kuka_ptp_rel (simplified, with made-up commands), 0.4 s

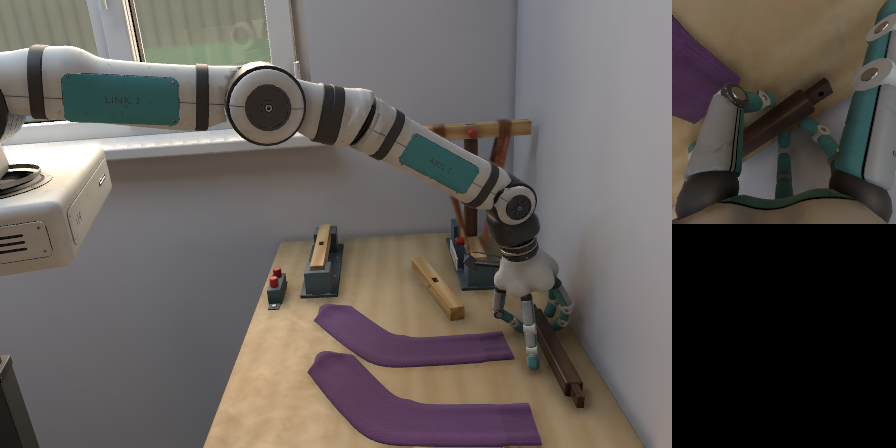R joints -1 90 33 4 40 13, 845 24 23, 28 5 -96, 93 -27 26, 45, tips 0 -30 146, 113 -37 129, 18 25 147, -18 25 146, -113 -37 129. Torso joints 869. Base. Camera 350 -759 563, 18 92 -35, 97 -22 -8

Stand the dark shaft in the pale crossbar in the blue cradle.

PTP_REL {A1 0.08, A2 -2.78, A3 3.31, A4 0.09, A5 -0.53, A6 -0.17}
GRIP(44.6)
